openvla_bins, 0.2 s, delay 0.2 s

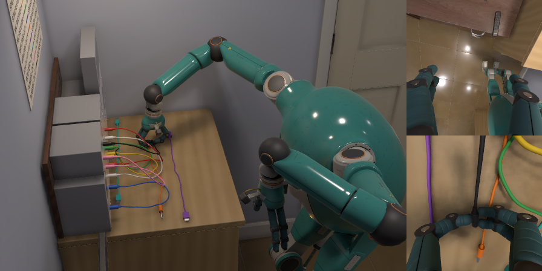R -192 37 2204, -6 78 62, -92 19 -33, 8, tips 0 -12 125, 12 14 127, -12 13 128. L 166 230 1470, 1 81 58, -32 -55 77, 126, tips 0 75 145, 12 -74 147, -12 -74 147. Base. Camera 1305, -1 -81 -58

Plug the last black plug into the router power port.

125 126 126 142 123 138 0 128 140 120 128 117 122 128 117 122 128 128 128 128 128 128 255 128 128 128 128 128 128 128 128 128 128 128 128
